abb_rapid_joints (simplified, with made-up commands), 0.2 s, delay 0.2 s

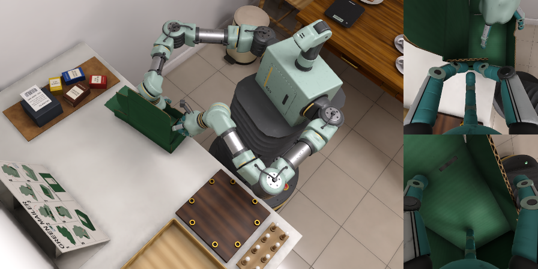R joints 86 38 -93 87 131 -116 -54, 509 -245 23, -18 -6 -98, -77 63 10, 142, tips 0 -82 146, 71 41 147, -71 39 147. L joints 91 21 -77 108 -129 85 -61, 511 -66 184, 33 -48 -81, -62 -76 20, 11, tips 0 14 146, 10 -7 146, -12 -7 146. Torso joints 258. Base. Camera 953 569 1489, -33 -38 -86, -86 50 11
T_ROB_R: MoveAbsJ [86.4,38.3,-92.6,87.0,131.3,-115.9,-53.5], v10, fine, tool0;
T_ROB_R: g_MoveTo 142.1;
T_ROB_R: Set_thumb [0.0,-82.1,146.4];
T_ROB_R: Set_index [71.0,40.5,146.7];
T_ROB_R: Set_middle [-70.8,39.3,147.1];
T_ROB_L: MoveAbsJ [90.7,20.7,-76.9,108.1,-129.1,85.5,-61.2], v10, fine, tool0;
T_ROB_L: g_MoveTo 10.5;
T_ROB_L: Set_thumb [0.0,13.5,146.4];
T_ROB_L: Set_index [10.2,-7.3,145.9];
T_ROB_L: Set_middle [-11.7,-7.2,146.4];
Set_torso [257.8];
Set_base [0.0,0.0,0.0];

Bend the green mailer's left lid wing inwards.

T_ROB_R: MoveAbsJ [86.2,37.0,-94.3,85.9,131.4,-117.1,-52.4], v40, fine, tool0;
T_ROB_R: g_MoveTo 128.9;
T_ROB_R: Set_thumb [0.0,-80.3,147.1];
T_ROB_R: Set_index [71.1,40.5,146.6];
T_ROB_R: Set_middle [-63.2,29.6,150.4];
T_ROB_L: MoveAbsJ [94.8,12.5,-81.0,90.2,-123.4,87.8,-72.1], v400, fine, tool0;
T_ROB_L: g_MoveTo 27.5;
T_ROB_L: Set_thumb [0.0,26.1,147.0];
T_ROB_L: Set_index [21.9,-11.7,146.6];
T_ROB_L: Set_middle [-19.5,-11.1,146.3];
